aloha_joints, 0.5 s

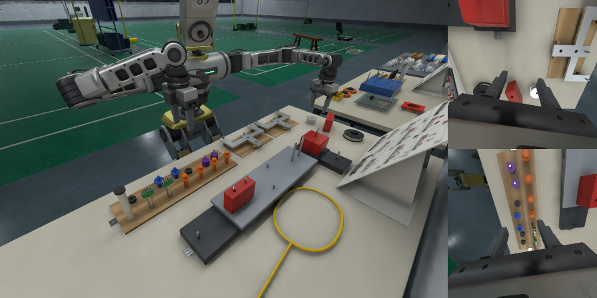R joints 109 68 -81 123 -69 108 -37, 329 -270 244, 0 0 -100, 100 9 0, 60. L joints 101 63 -94 86 -85 96 -77, 472 381 157, 0 0 -100, -98 18 0, 60. Torso joints 337. Base. Camera 847 -560 559, -60 54 -58, 66 75 1
[1.755, 1.093, -1.645, 1.502, -1.491, 1.670, -1.343, 0.55, 1.908, 1.191, -1.415, 2.141, -1.202, 1.888, -0.642, 0.54, 0.337, 0.000, 0.000, 0.000]

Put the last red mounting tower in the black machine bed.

[1.679, 1.101, -1.647, 1.141, -1.538, 1.609, -1.338, 0.55, 1.908, 1.191, -1.415, 2.140, -1.202, 1.888, -0.642, 0.54, 0.337, 0.000, 0.000, 0.000]
